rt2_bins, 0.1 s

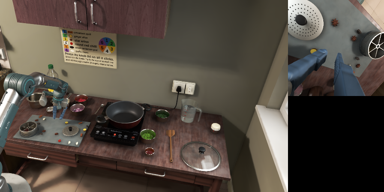R 626 -257 86, 3 23 -97, 16 96 24, 25. Base. Camera -802 -441 1142, 81 -24 -54, -25 -97 5

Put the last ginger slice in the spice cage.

0 132 116 119 128 128 128 185 128 128 128
